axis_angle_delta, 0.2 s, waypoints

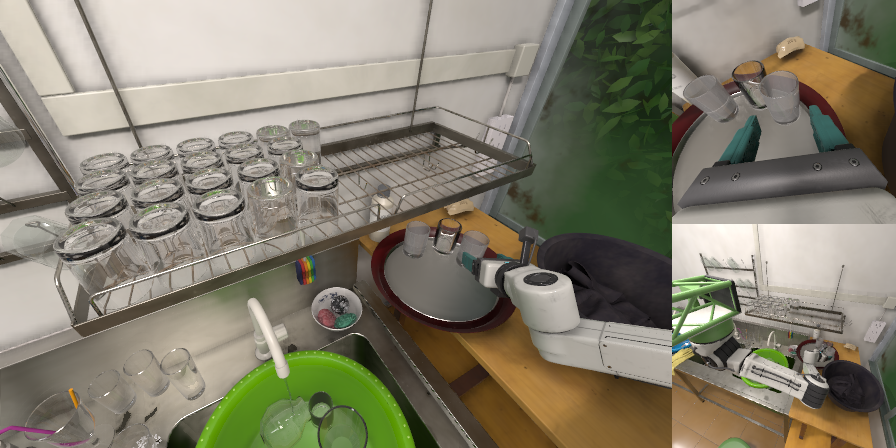R 902 -288 530, 83 -29 -48, -33 -94 0, 69. Base. Head -15 38. Camera 525 172 1014, 76 -21 -62, -26 -97 0

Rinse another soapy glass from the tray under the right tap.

position: 2.5 -0.8 -0.9; rotation: 0.54 0.41 -0.73 0.7
base: 0.0 0.0 0.0
head: -0.5 -0.2
